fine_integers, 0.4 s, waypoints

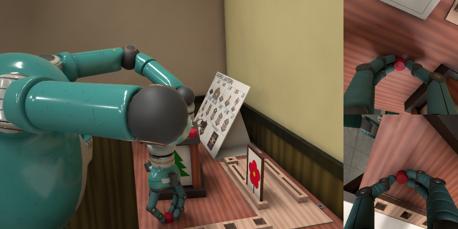R 327 -186 20, -1 1 -100, 90 43 -1, 22, tips 0 -19 145, 12 20 146, -12 19 146. L 489 145 18, 0 0 -100, 18 -98 0, 22, tips 0 19 145, 12 -19 146, -12 -20 146. Base. Camera 193 -922 506, 22 94 -27, 97 -25 -9
32653,-18574,2025,-16752,-26432,26,2162,0,-1945,14465,1152,1956,14610,-1151,1897,14611,48946,14454,1762,-31258,-2906,-43,2180,0,1916,14470,1152,-1918,14596,-1152,-2031,14625,0,0,0

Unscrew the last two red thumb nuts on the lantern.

32650,-18568,2639,-17209,-26142,19,2314,0,-1960,14464,1151,1982,14603,-1152,1932,14608,48939,14449,2368,-31258,-2977,-71,2507,0,2116,14470,1151,-2118,14596,-1151,-2012,14621,-2,-3,2
